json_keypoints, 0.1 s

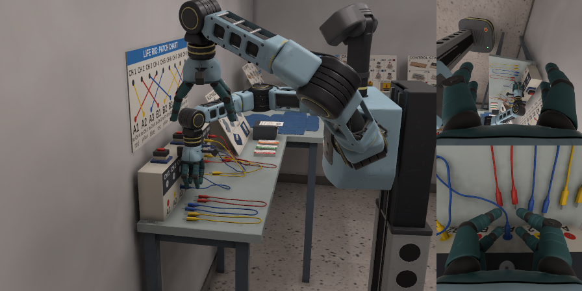R 537 -140 67, -1 0 -100, 10 99 0, 22, tips 18 -19 131, 19 19 131, -19 19 131, -19 -19 131. L 439 274 404, 2 -20 -98, 100 8 0, 112, tips 19 66 131, 19 -66 131, -19 -66 131, -19 66 131. Base. Camera 289 1290 638, 11 -95 -29, -99 -11 -1
{"right": {"points": [538.2, -140.3, 186.7, 535.1, -160.7, 66.7, 539.4, -119.2, 66.8], "thumb": [18.3, -19.0, 130.8], "index": [18.6, 19.0, 131.1], "middle": [-18.6, 18.8, 131.0], "ring": [-18.6, -18.6, 131.0]}, "left": {"points": [437.2, 298.2, 521.0, 504.7, 278.6, 403.6, 373.4, 268.7, 403.5], "thumb": [18.6, 66.1, 131.0], "index": [18.6, -66.1, 131.0], "middle": [-18.6, -66.1, 131.0], "ring": [-18.6, 66.2, 131.0]}, "base": [0.0, 0.0, 0.000]}

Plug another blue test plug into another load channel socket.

{"right": {"points": [521.1, -104.5, 189.2, 516.2, -125.4, 69.2, 520.9, -83.4, 69.2], "thumb": [18.3, -19.1, 130.8], "index": [18.6, 19.4, 131.4], "middle": [-18.6, 18.5, 131.1], "ring": [-18.6, -18.7, 130.7]}, "left": {"points": [436.9, 298.1, 521.1, 504.5, 278.6, 403.6, 373.1, 268.7, 403.5]}, "base": [0.2, 0.0, 0.000]}
